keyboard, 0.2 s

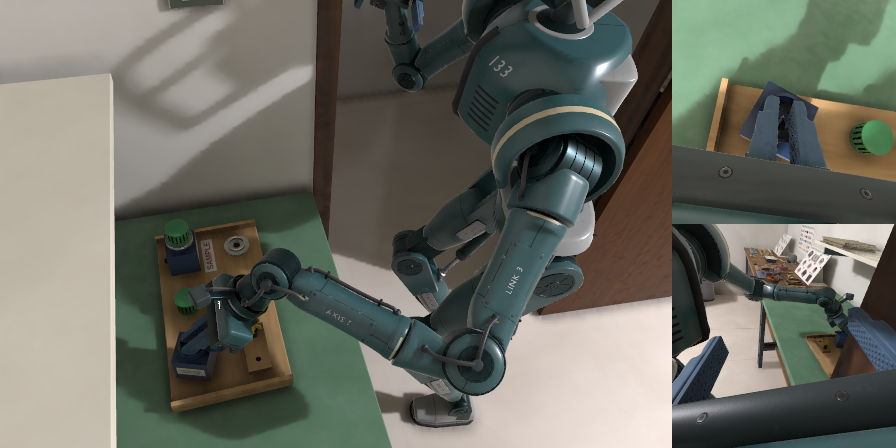R 123 536 970, -1 7 -100, -94 -35 -2, 110. L -194 828 446, -67 72 -16, -23 0 97, 11. Base. Camera 918, 4 76 65, 100 -5 0

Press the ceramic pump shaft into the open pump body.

L> r7
